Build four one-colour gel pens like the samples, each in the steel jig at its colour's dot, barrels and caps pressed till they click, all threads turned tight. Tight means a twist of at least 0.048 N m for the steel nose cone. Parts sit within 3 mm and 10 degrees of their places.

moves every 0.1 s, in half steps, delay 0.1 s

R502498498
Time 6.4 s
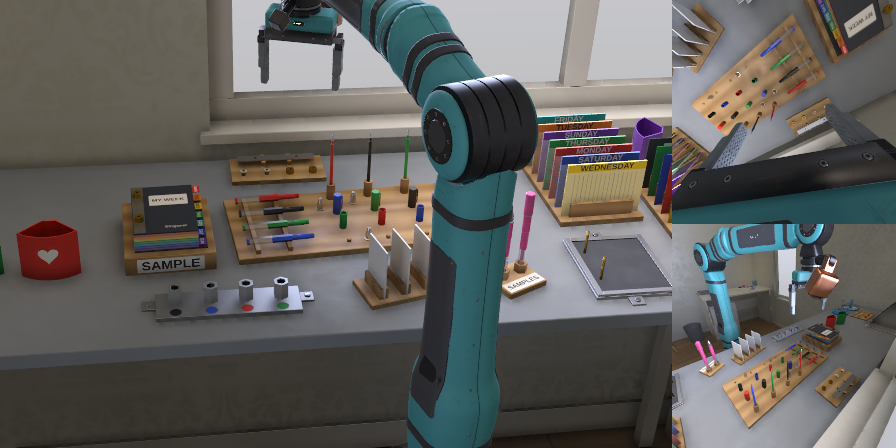C531 R490694680500600500402500518110

E510504
E532512
E555521
E563525
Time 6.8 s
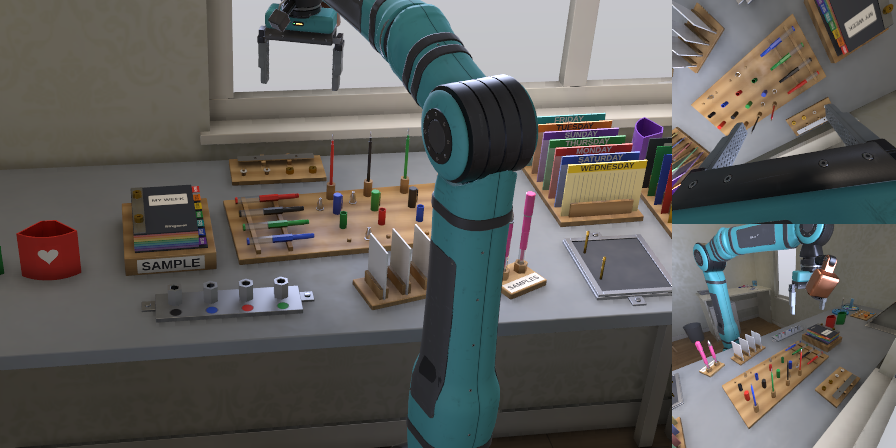C531 R490694680500600500402500518110

E549520
hold
hold
hold
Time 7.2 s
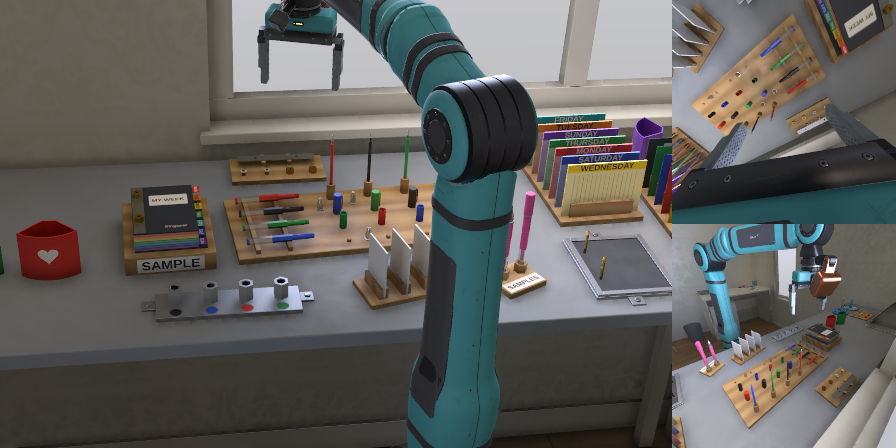C531 R490694680500600500402500518110

hold
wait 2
R502490489506486499460
R503484481512470500460
R504492473516458499460
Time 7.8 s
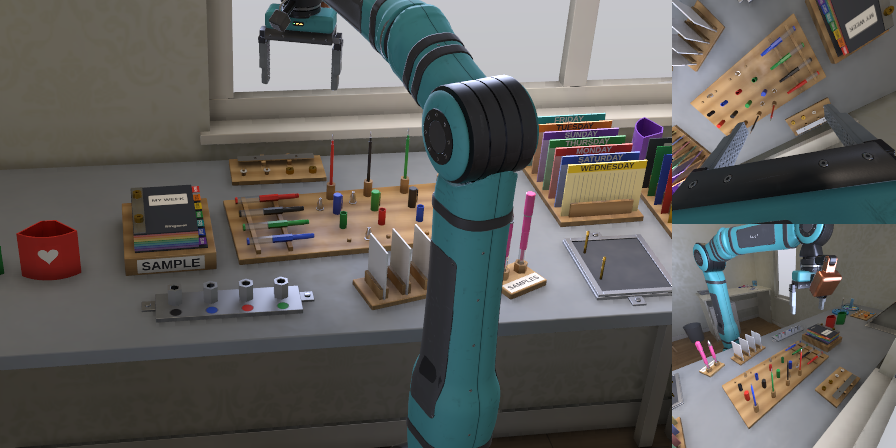C531 R490694679500600501401500514096

R503508470516454500460
R501524472516454501460
R500530474516454502478
R502534478516454503500
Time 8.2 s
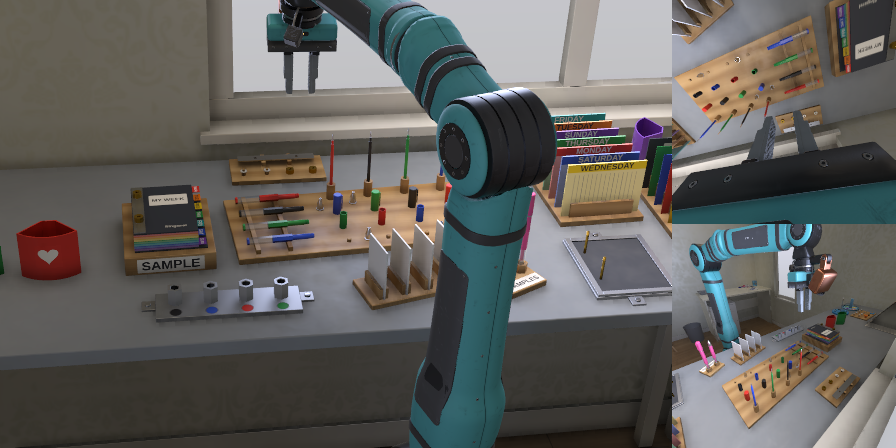C531 R490696675499599511401500488024

R501536478515454504500
R498538481517454506500
R498538480517454507500
R497538484516454508500
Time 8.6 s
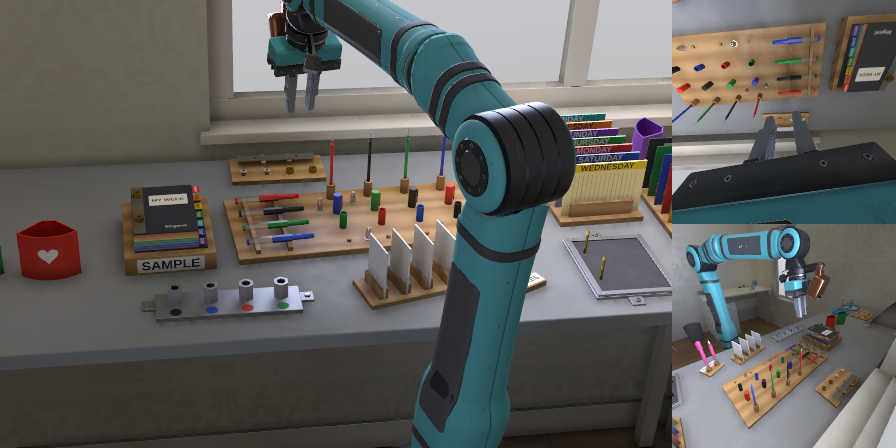C531 R490702672492598519408500461024

R498538486514454508500
R498540487513454509500
R497540486512454510500
R495540486513454512500
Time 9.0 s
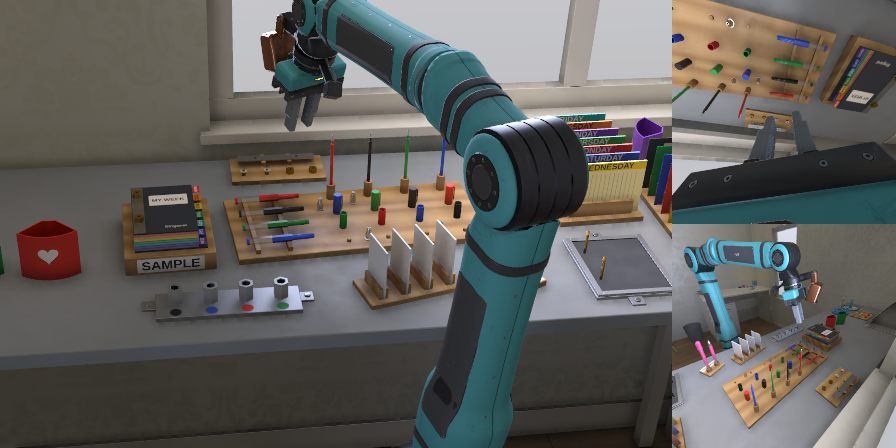C531 R489709669482596523422500438024

R496540486512454513500
R496540487511454514500
R495540488509454513500
R494540489508454514500
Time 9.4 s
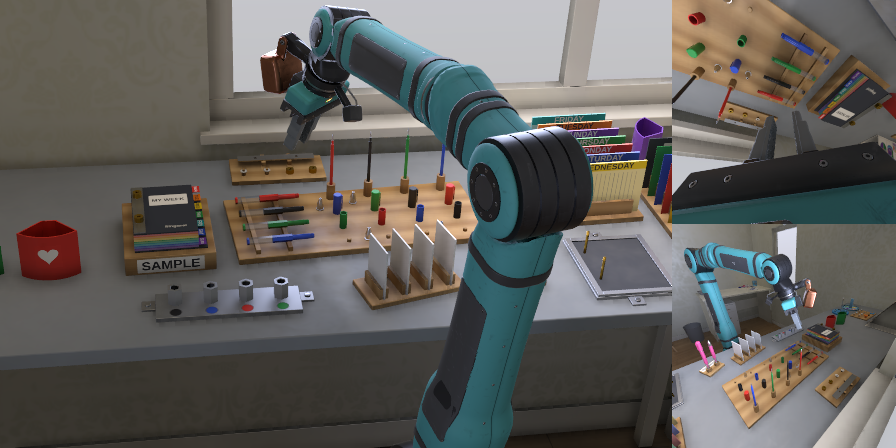C531 R488717668469592523441500419024

R495540489507454514500
R496540489506454515500
R495542489506454517500
R496542491505454517500
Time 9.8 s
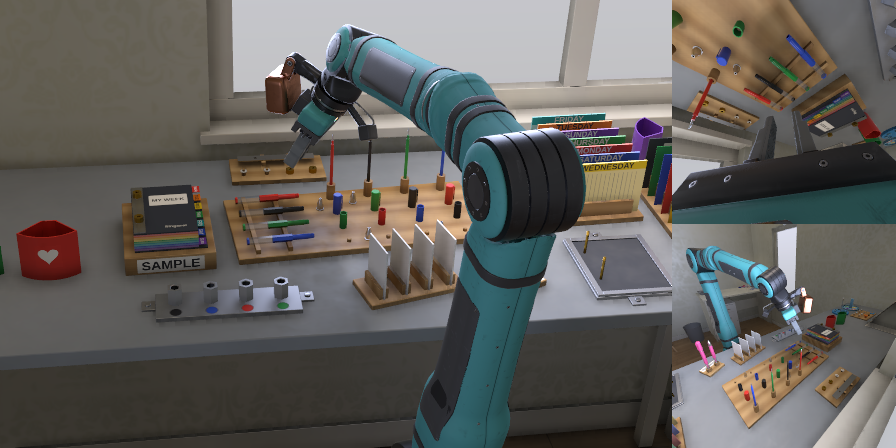C531 R488724666456588516465500406024

R496542489503454516500
R497540488502454516500
R496540489501454516500
R497540490500454516500
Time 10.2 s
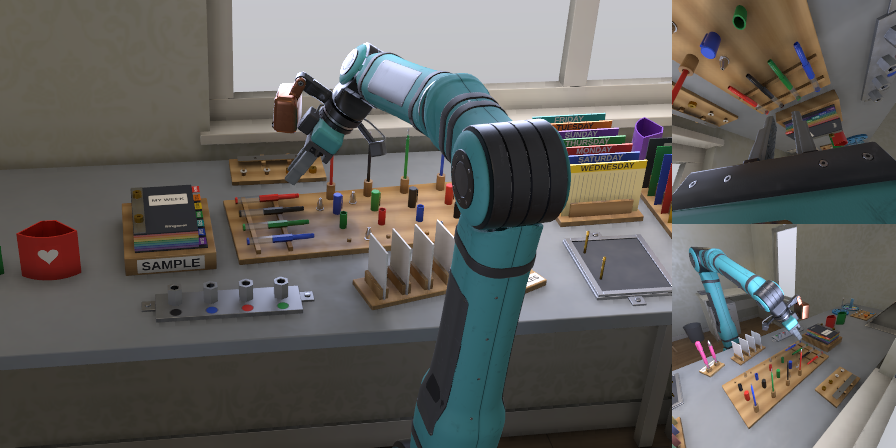C531 R487731664445583504492499400024

R497540490499456516500
R498544492498462514500
R499544492499472510500
R499532496499484506500
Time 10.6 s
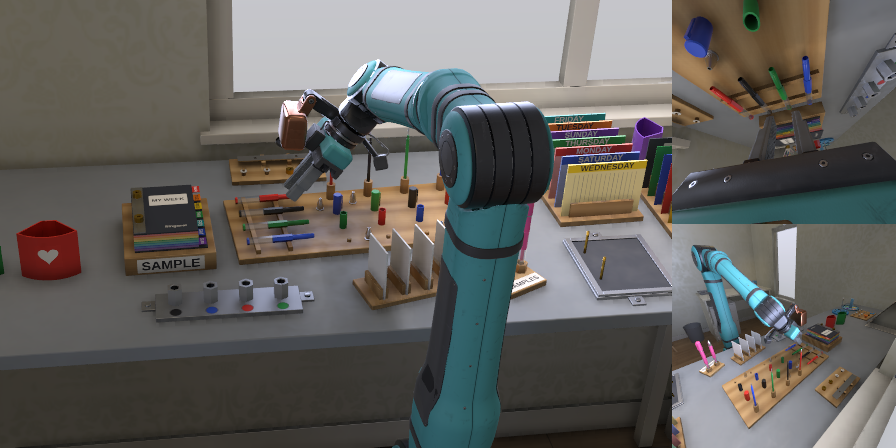C531 R486739663438578489516499401024

R501516496
hold
hold
hold
hold
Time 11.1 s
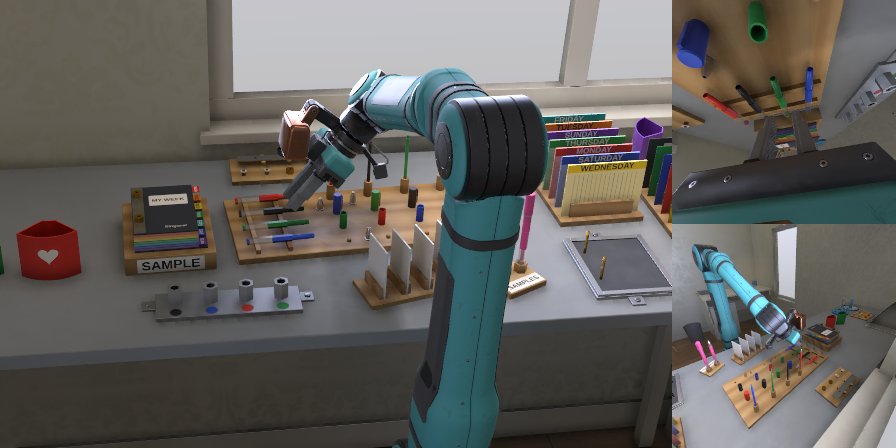C531 R486742663437577486521499402024

hold
hold
R501496496
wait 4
R500510500
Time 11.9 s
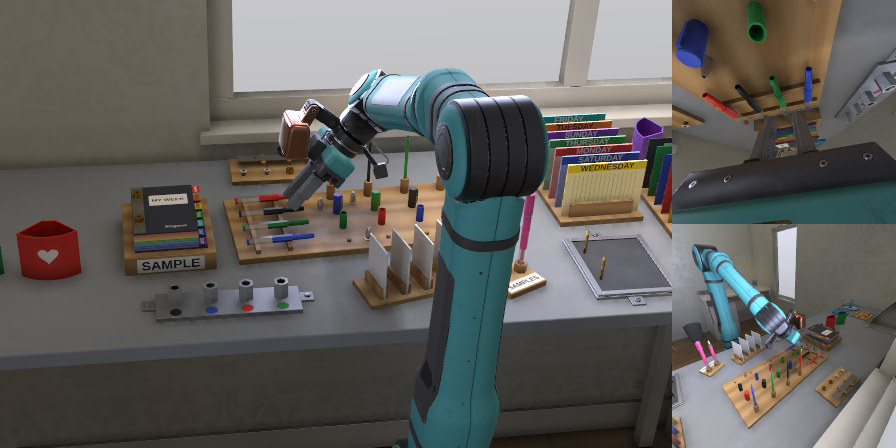C531 R486742663437577486521499402024

R500522500
R500536500
R500540498
R500538498
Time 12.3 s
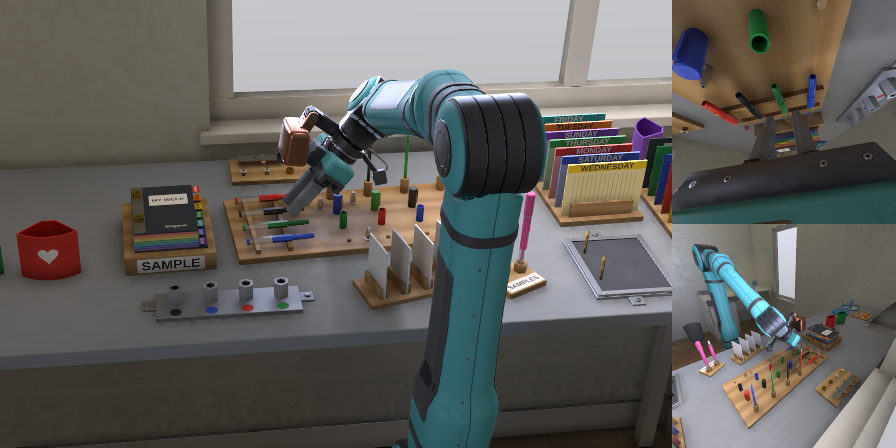C531 R486746663437577486521499402024

R500530498
R500520498
R500512498
hold
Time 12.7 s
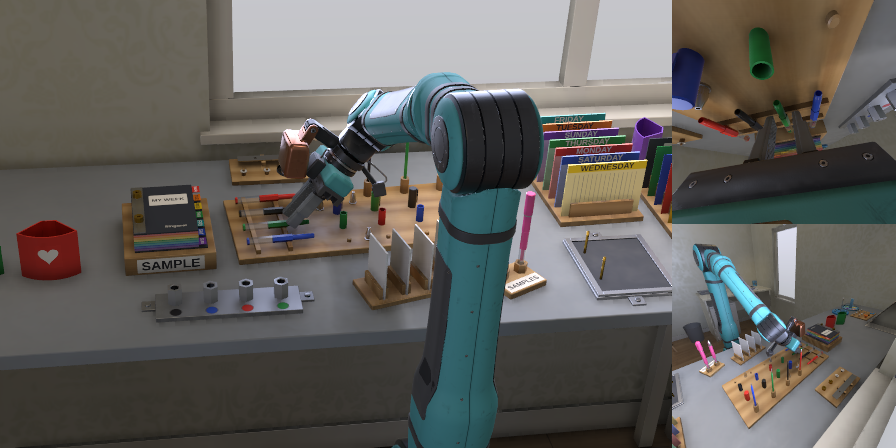C531 R486751663437577486521499402024

hold
hold
R500498498500500500477
hold
hold
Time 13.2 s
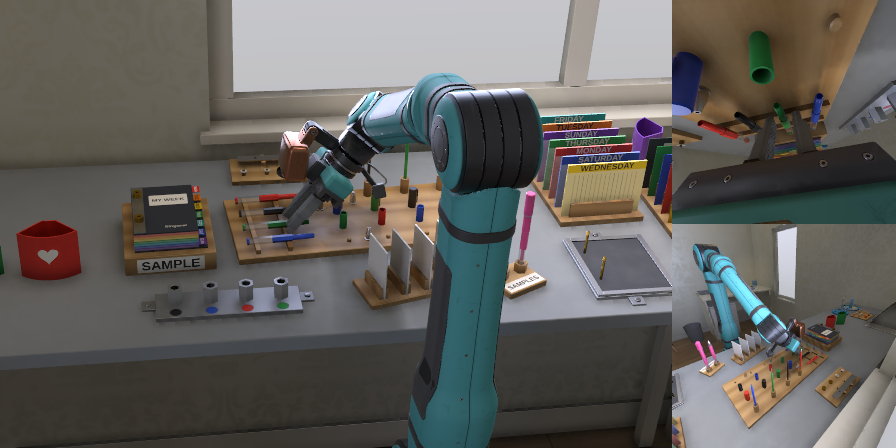C531 R486752663437577486521499402022

hold
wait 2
R502476498500498498500
R503454497502496492500
R504440491506488483500
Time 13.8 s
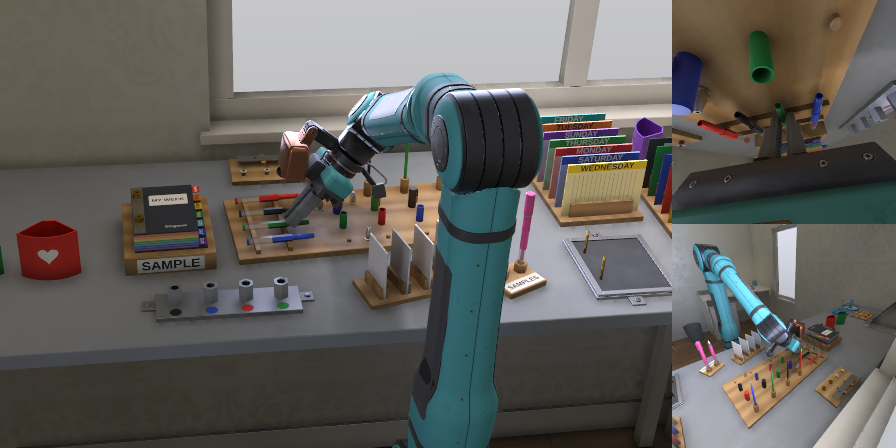C531 R486751663438577486521499402008

R506438481508480471500
R506444473511476463500
R506448464513474460500
R504454459514474461500
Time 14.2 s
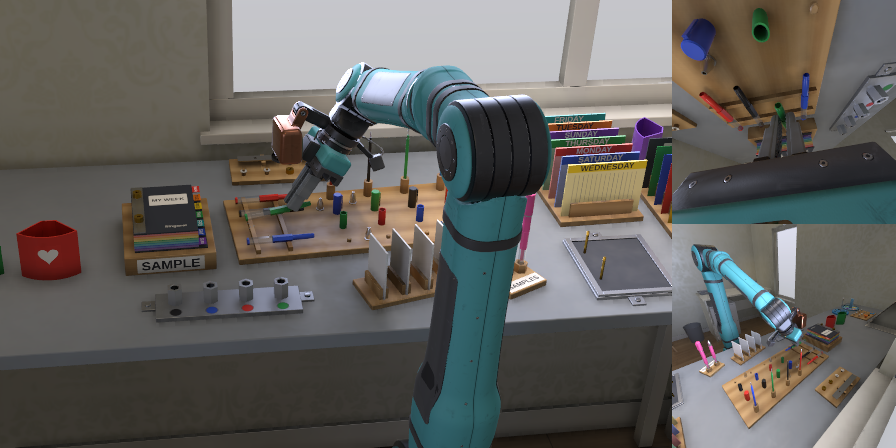C531 R487742661450585484530500405008

R503458455516474461500
R503458454517474462500
R502462451519474462500
R502464450520474463500
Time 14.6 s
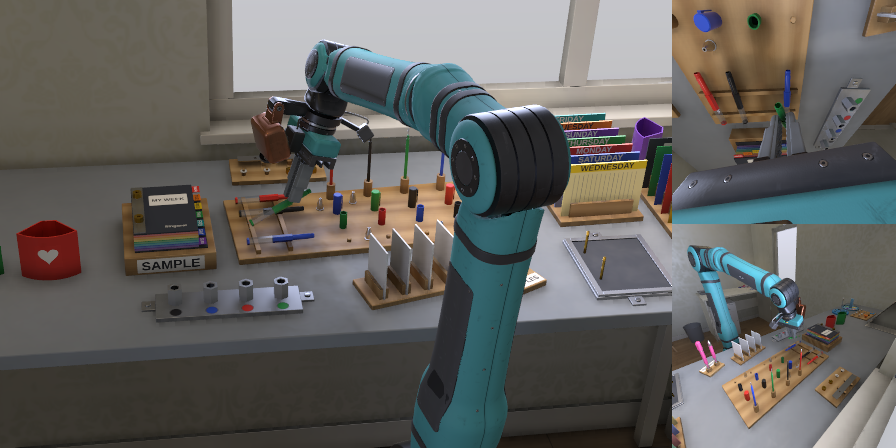C531 R487735654474596487544499410008

R501466448521474466500
R501468447522474467500
R500468448523474467500
R501470447526474467500
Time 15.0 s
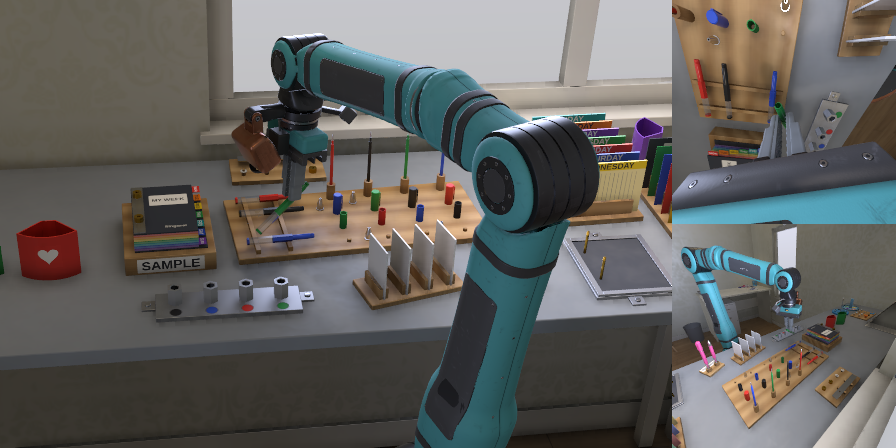C531 R488729645496600496557499418008

R500472447527474468500
R499474448528474469500
R498474448529474470500
R496476446529474472500
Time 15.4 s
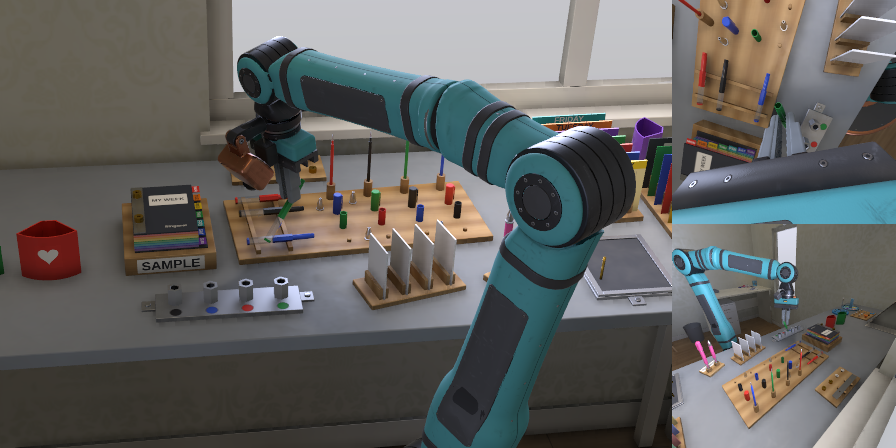C531 R488725638513599510568499426008

R495476446530474474500
R494478446531474475500
R494480445534474475500
R493486445534474476500
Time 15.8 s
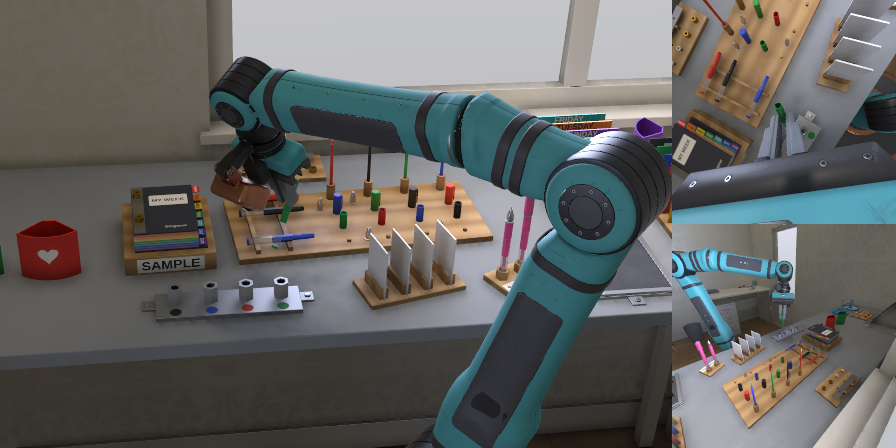C531 R487721628527590533579499439008

R491490445535474477500
R491498446536474479500
R491508450535474481500
R491526464531478485500
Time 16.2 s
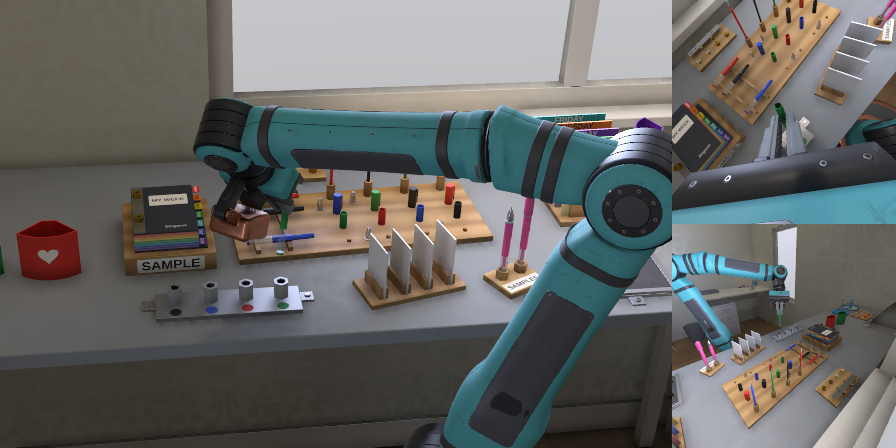C531 R485719619532577555588499452008

R495538478522484491500
R498532490513490494500
R498518496506496498500
R499504498
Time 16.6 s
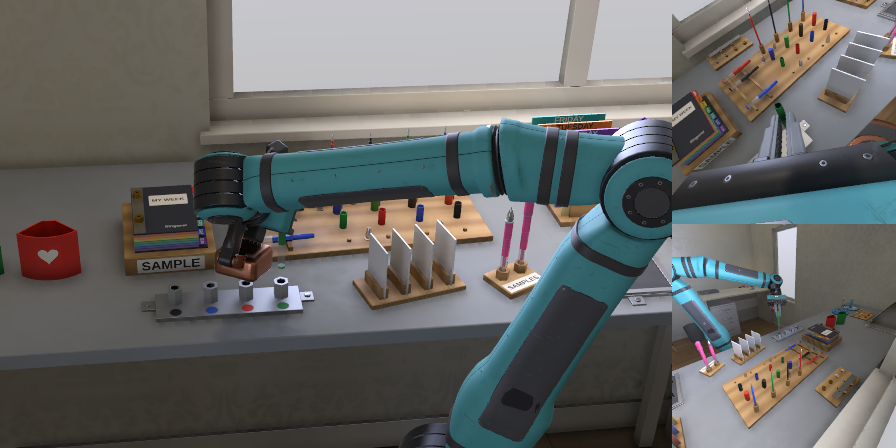C531 R485724614530565570592499461008

hold
hold
R500500500500498500500
R501504502499494498500
R501514502
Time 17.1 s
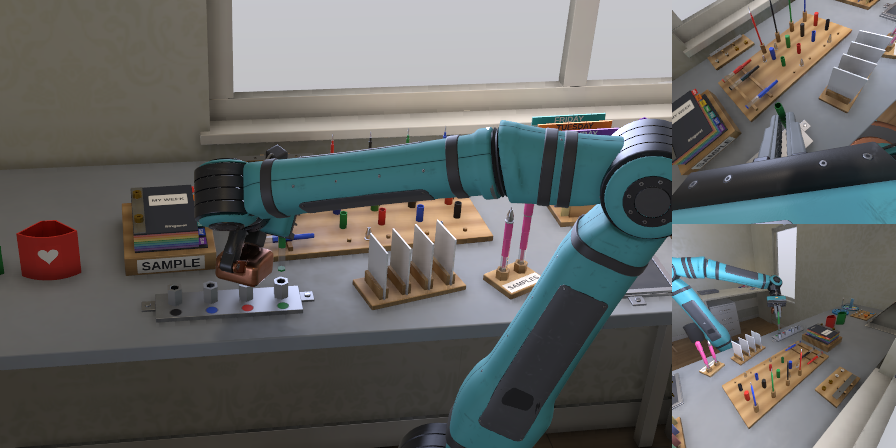C531 R484725615529565570593499462008

R500524500
R497526499
R497520499
R499514498
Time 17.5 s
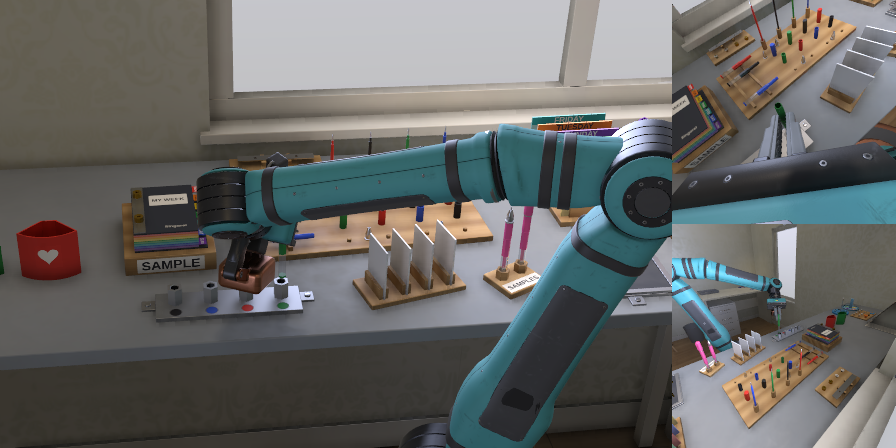C531 R485729615529565571593498464008

R499510498
R499510498
R499508498
R499506498
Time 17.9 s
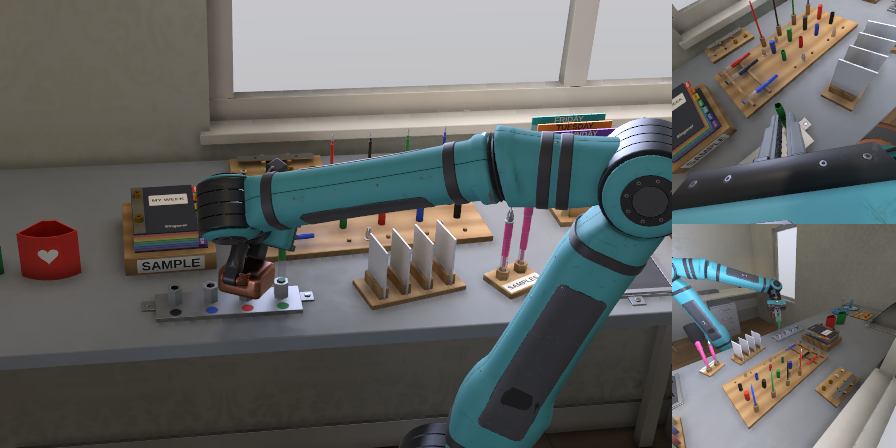C531 R484731615528565571593498464008

hold
hold
hold
R501506497
R501516497
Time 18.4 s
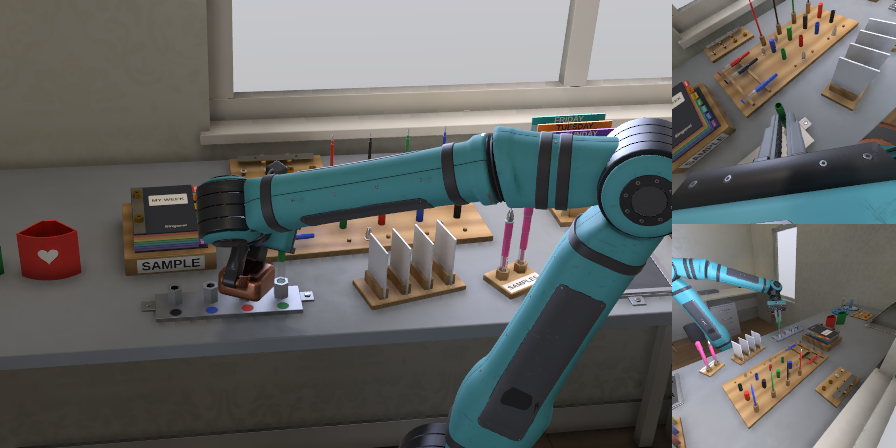C531 R484731615528565571593498464008

R499528498
R499534498
R499534498
R499526498
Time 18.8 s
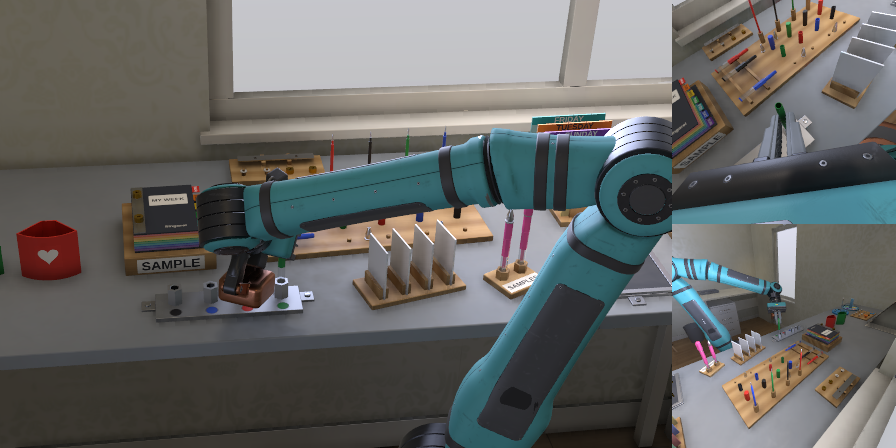C531 R484735615528564571593498464008

R500522500
hold
hold
hold
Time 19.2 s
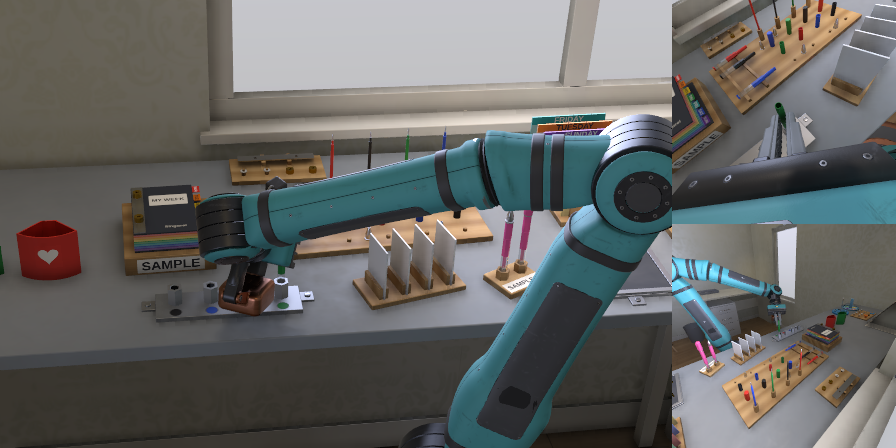C531 R484737615528564572593499464008

R500502500
R500498500
R500496500
hold
hold
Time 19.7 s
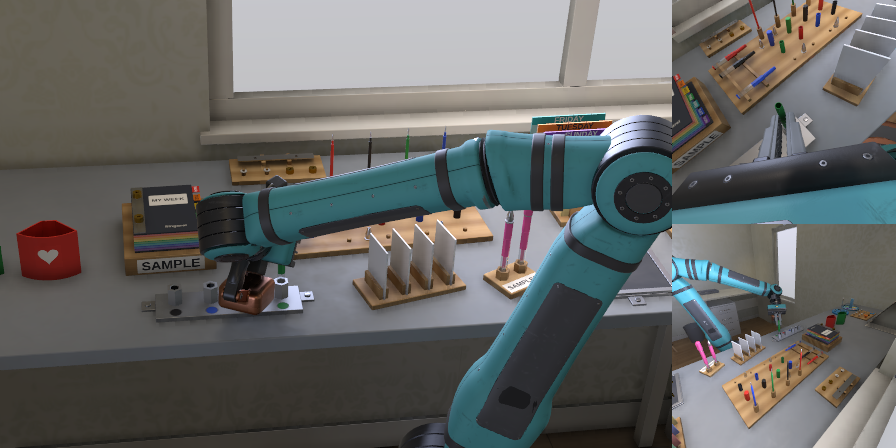C531 R484737615528565571593498464008

hold
R501496497500500500512
hold
hold
hold
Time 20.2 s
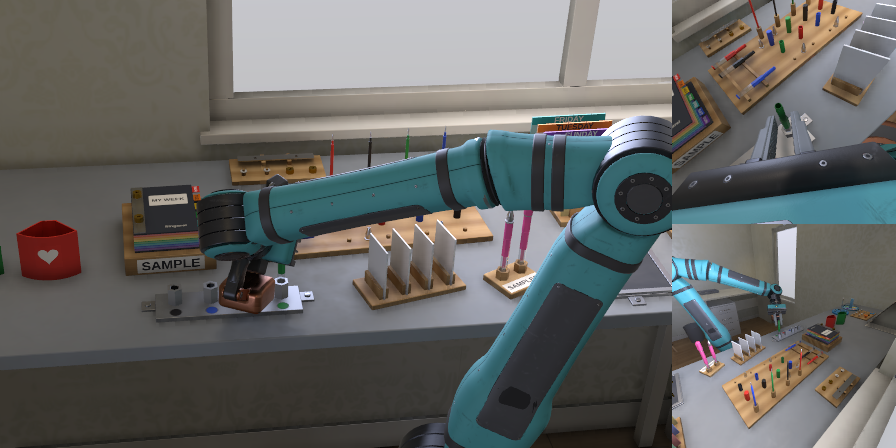C531 R485737615528565570593498464020

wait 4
R497500499
hold
hold
hold
R494480485498502501497
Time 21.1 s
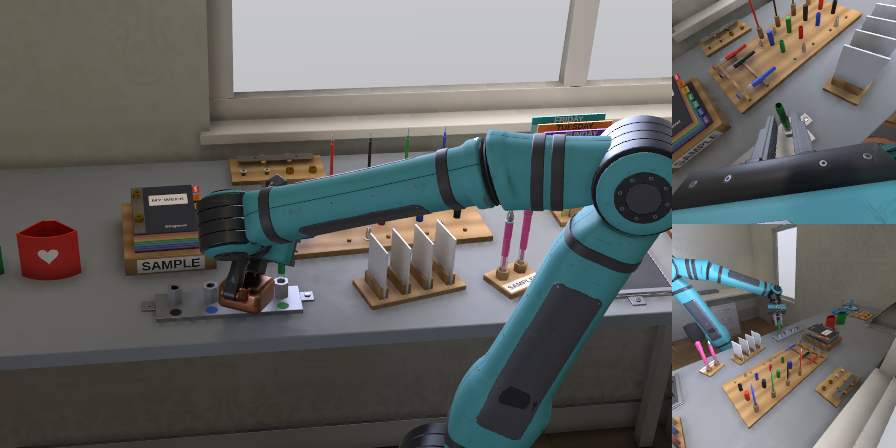C531 R484737615528565570593498464020

R491458476496504501497
R489434476488510507500
R489424489477516513500
R492428518470522517500
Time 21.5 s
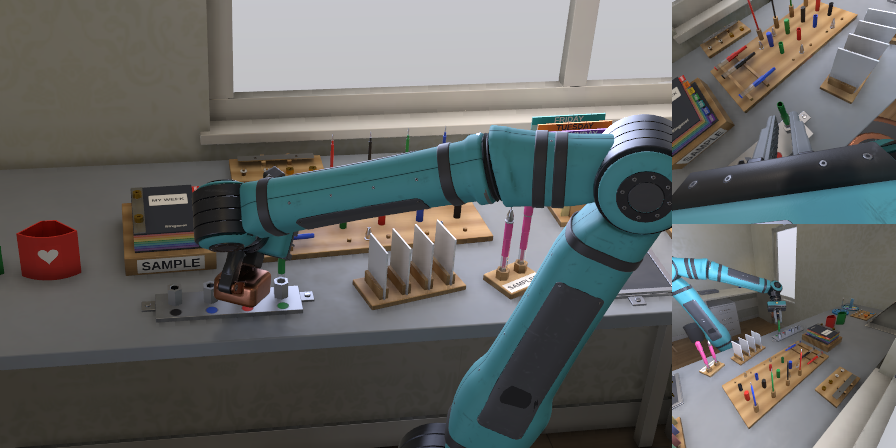C531 R483732612529567568593499462017

R493442544468524521500
R496460566468526522500
R498476578471526522500
R500490585473524525500
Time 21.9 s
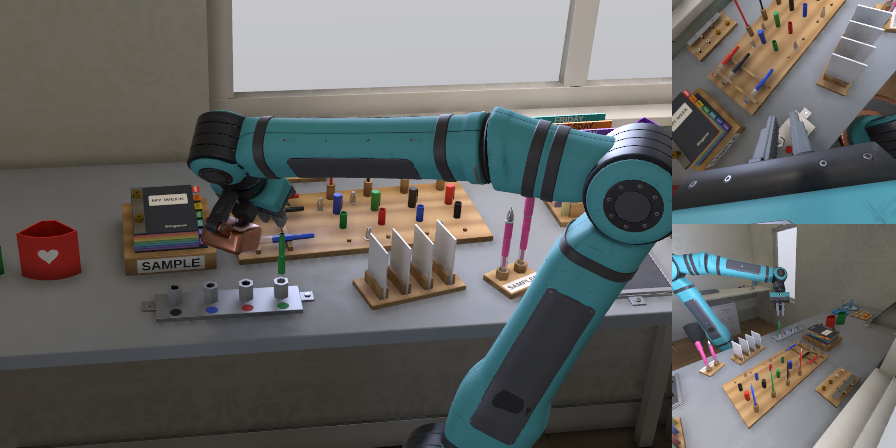C531 R482721618528582550587500450017

R500498587474524526500
R500506589475524527500
R500510587476526528500
R499514588478526530500
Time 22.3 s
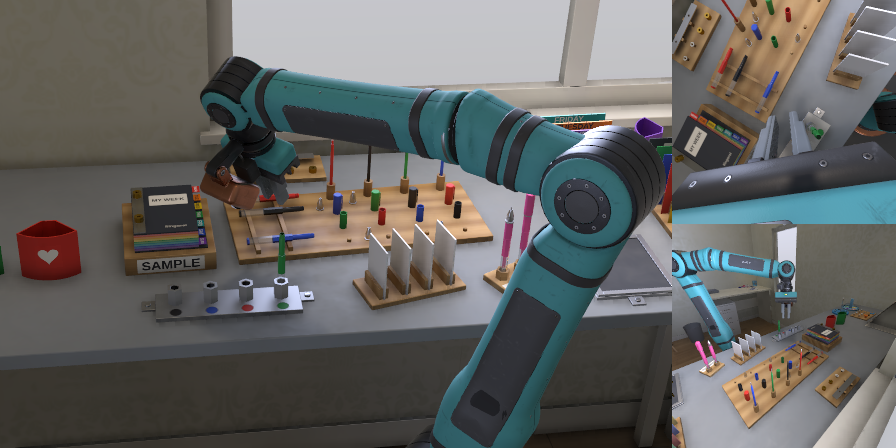C531 R482721632522592532578503438017

R499516588479526531500
R500518588481526532500
R500520586482526533500
R499522588483526533500
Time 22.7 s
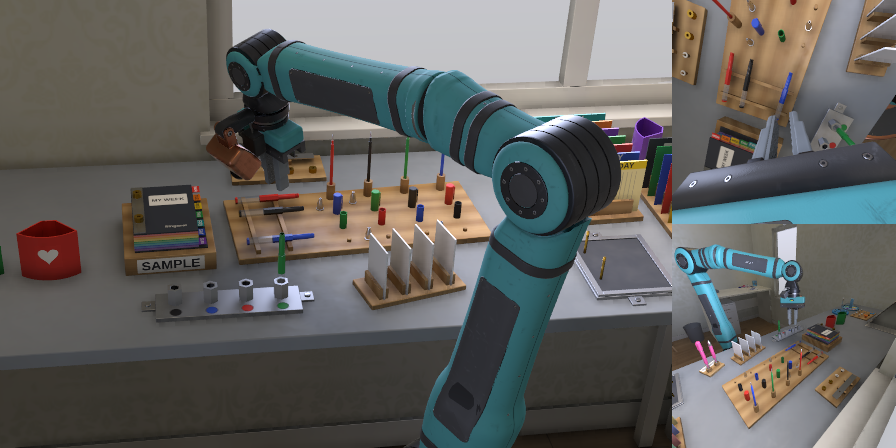C531 R482724648508598516567507426017

R498524587485526534500
R499526587488528536500
R499528587490528536500
R500532584490528536500
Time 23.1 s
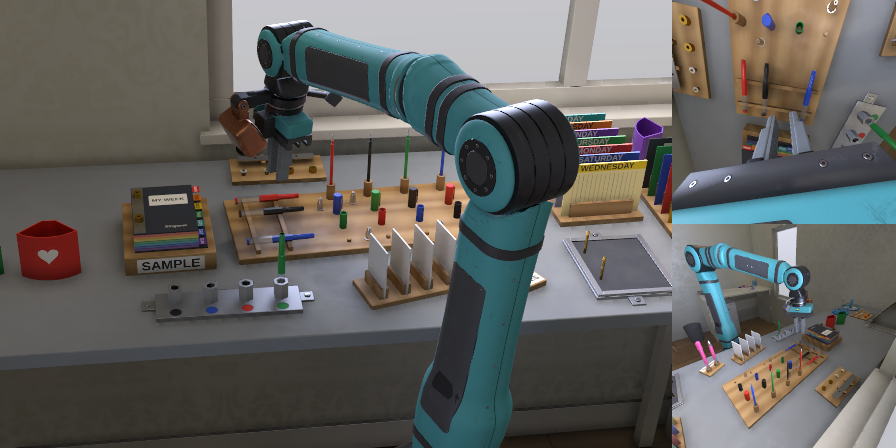C531 R481728663490599507552511415017

R499536584490528538500
R500542582492528539500
R500546576495528537500
R500554558497524531500
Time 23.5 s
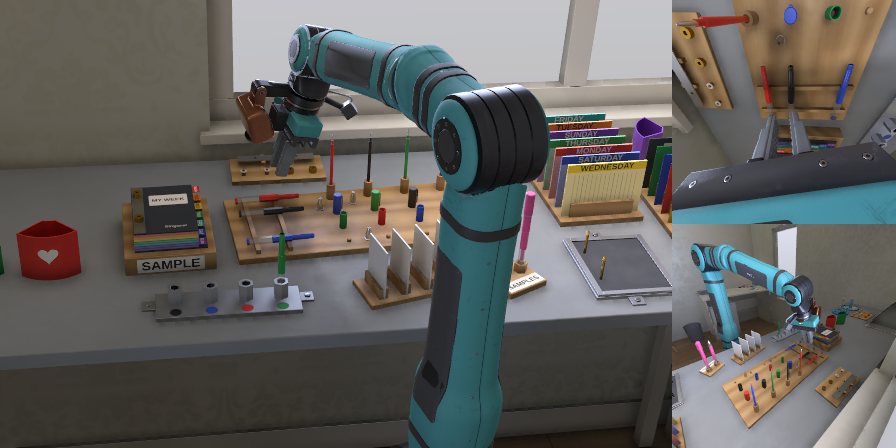C531 R481734677469595504535515407017

R499556535499518523500
R500540516
hold
hold
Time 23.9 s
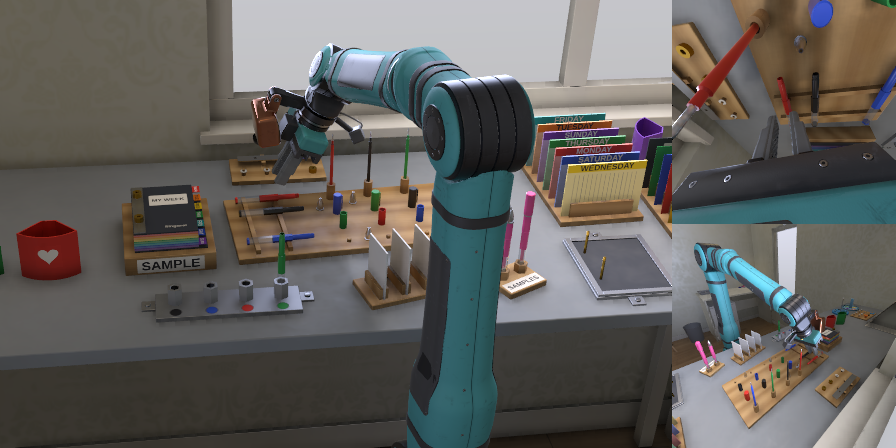C531 R481743685456590506521517404017

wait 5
R502496498
hold
hold
R503518497
R503536495502502500500
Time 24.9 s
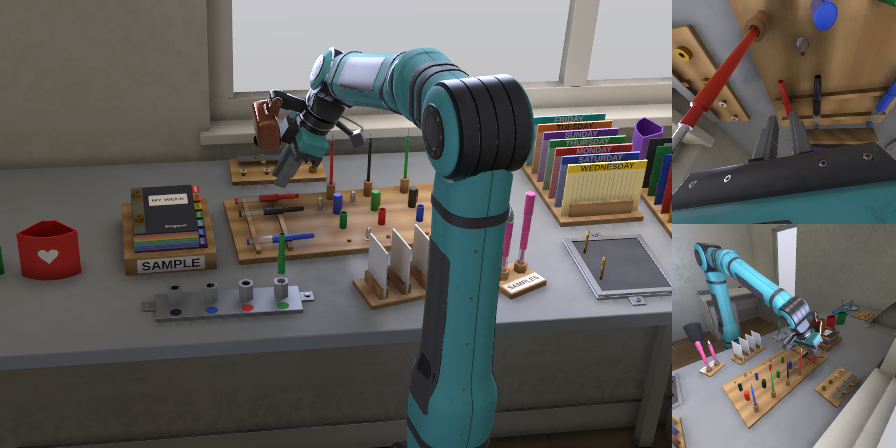C531 R481744686456589507521518404017

R503542495
R503532495
R502518498
R502510498
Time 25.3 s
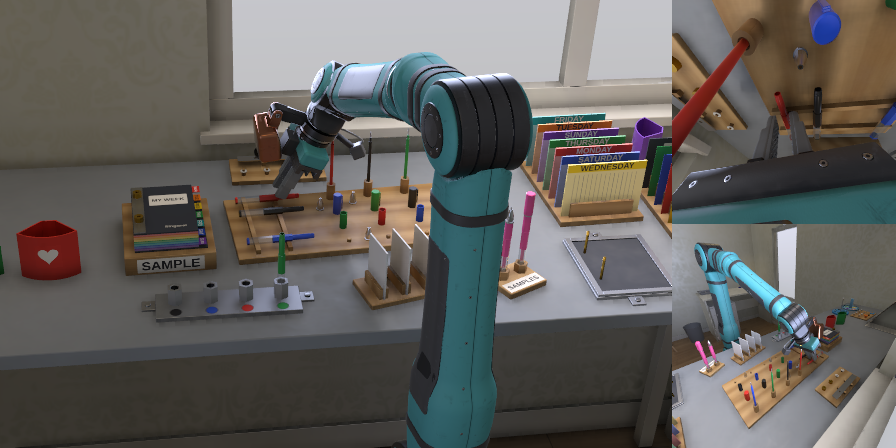C531 R481750685456589508520518404017

hold
R500502498
hold
R500498498500500500483
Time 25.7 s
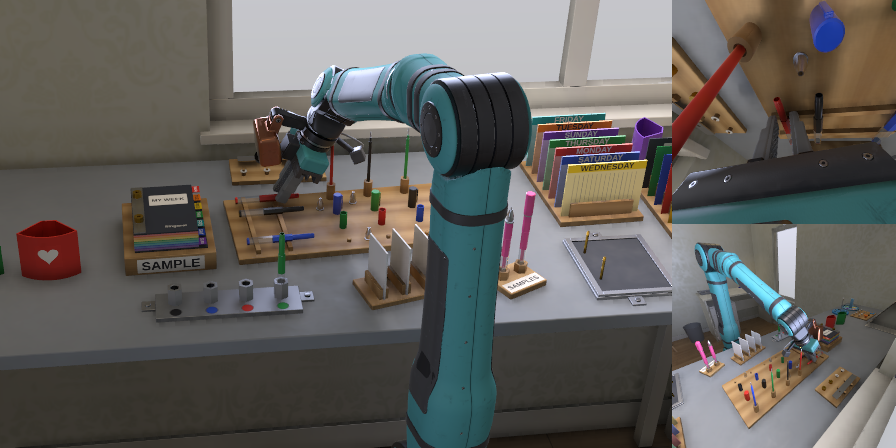C531 R481752685456589508520518404017

hold
hold
hold
hold
hold
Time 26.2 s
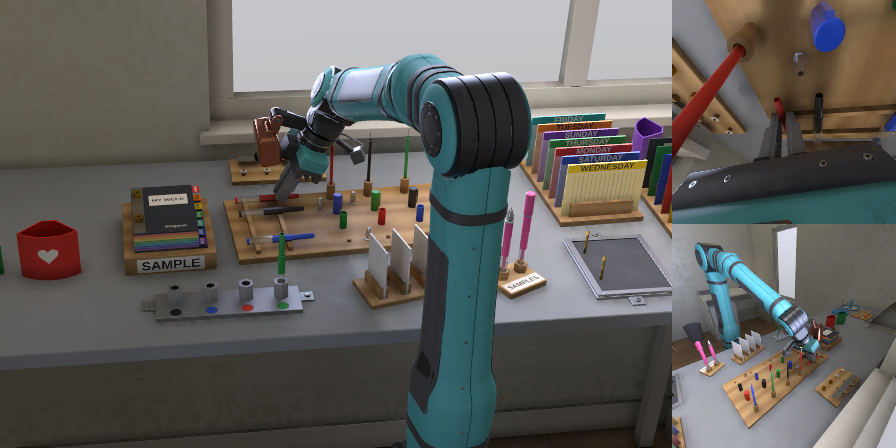C531 R481752685456589508520518404008

R503474496500498498500
R501452494501494494500
R502438480503488484500
R500442463504480472500
R498450448507474465500
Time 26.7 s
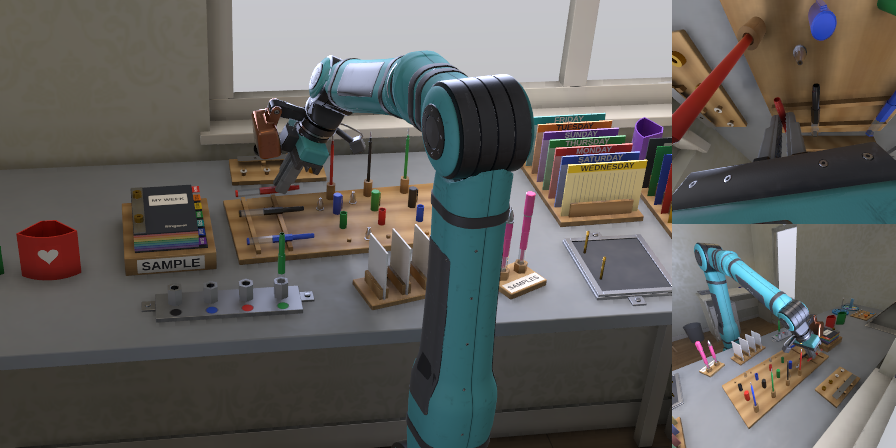C531 R481746685458591507523518405008

R499456439509472463500
R499460434510472463500
R499466433510472463500
R496468432513474462500
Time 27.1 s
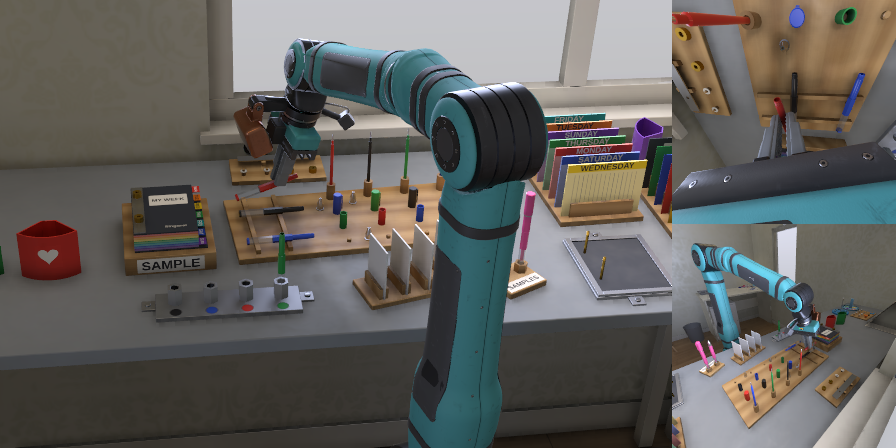C531 R481739675477597506541516410008

R495470432515474463500
R496470432517474463500
R496472433517474466500
R496474433519474467500
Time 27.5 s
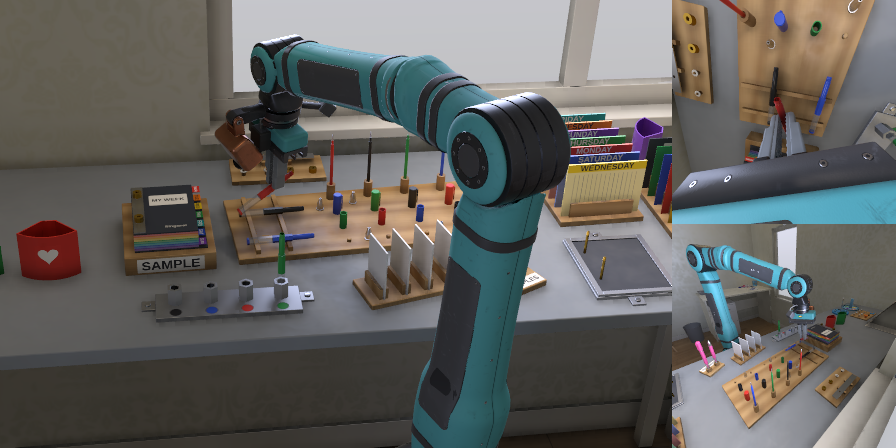C531 R480734664497599513558512419008

R495474432520474468500
R494474434523474467500
R492474432526474470500
R491476433526474472500
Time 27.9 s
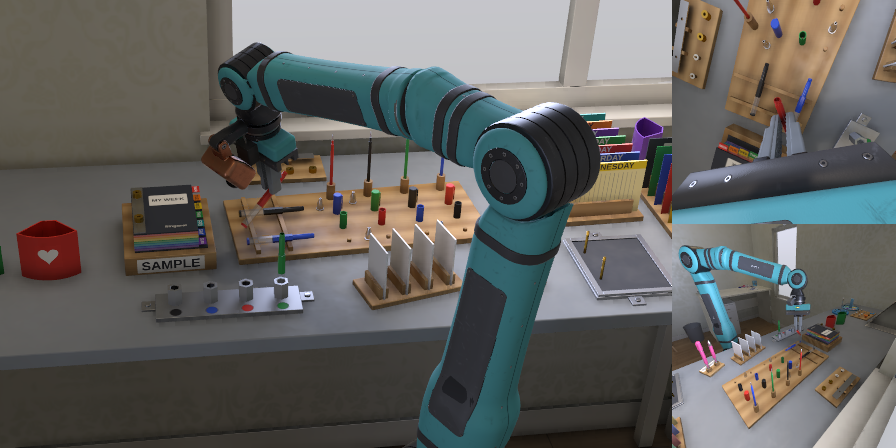C531 R479730653514596526572508431008

R491474433527474473500
R490478434527474473500
R490478433528476474500
R488480433530476477500
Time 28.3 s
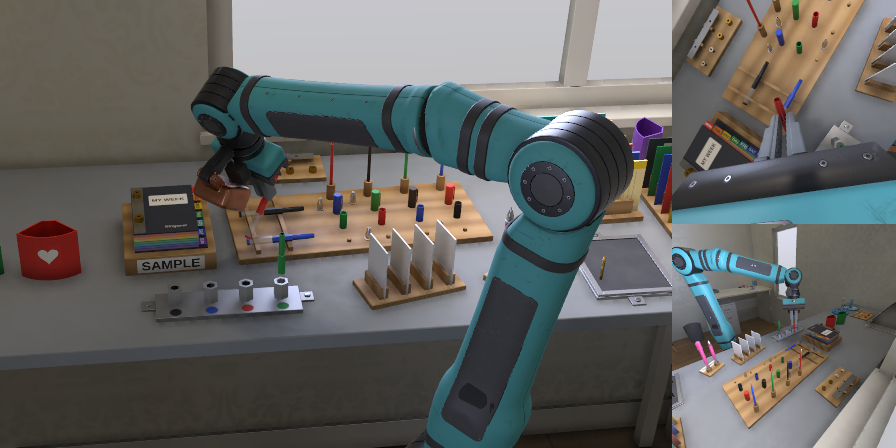C531 R477726642524587543583505444008

R488480432531476478500
R487482434535474480500
R485482433535476481500
R485486432534476484500
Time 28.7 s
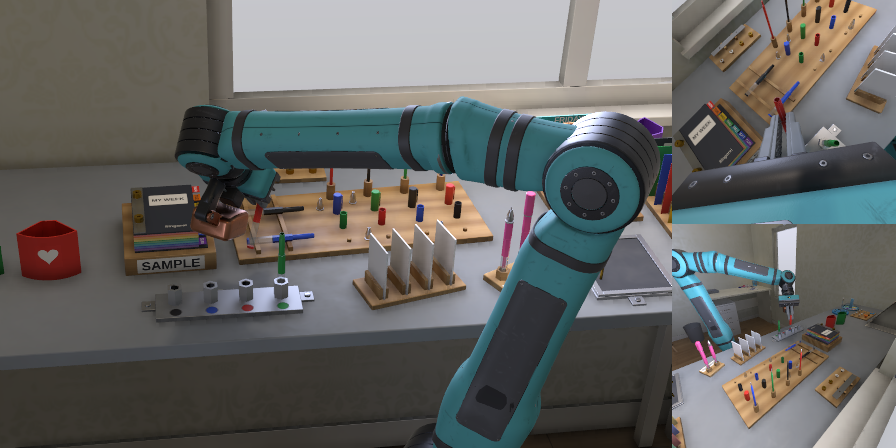C531 R475723631527573562590503457008

R483488431535476485500
R482496432535476486500
R484506436536476488500
R487524452531480491500
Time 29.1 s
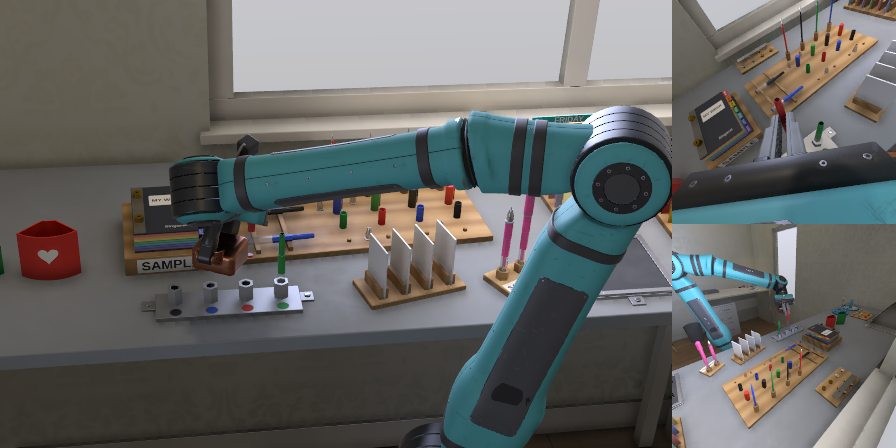C531 R473721620523556579596502471008

R492536469523486494500
R494532485514492497500
hold
hold
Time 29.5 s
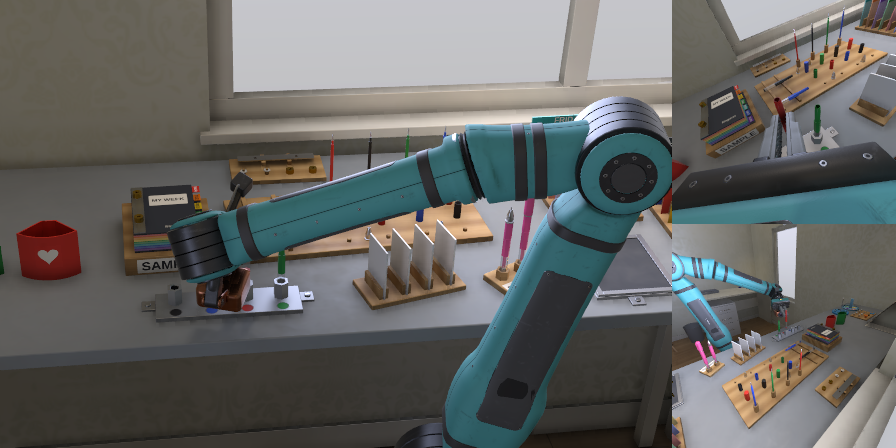C531 R471726613517542589598501480008

hold
hold
R502506498498502498500
R502512498
R500516498498502498500
